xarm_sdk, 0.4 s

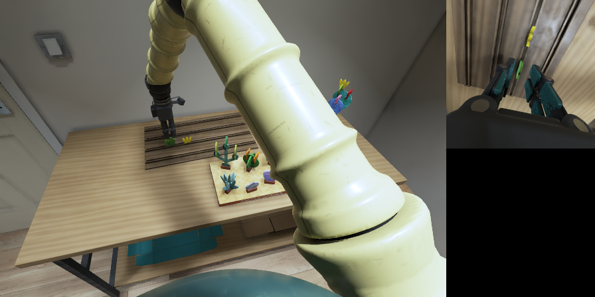R 862 -44 97, 0 0 -100, -100 7 0, 31. Base. Camera 127 -27 701, 66 -23 -71, -33 -94 0
arm.set_servo_cartesian([862.5, -44.2, 96.7, -179.8, 0.1, -94.2])
arm.set_gripper_position(236)
base.move(0.0, 0.0, 0.0)

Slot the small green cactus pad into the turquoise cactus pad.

arm.set_servo_cartesian([863.2, -39.0, 86.5, -179.7, 0.2, -94.7])
base.move(0.1, 0.1, 0.0)
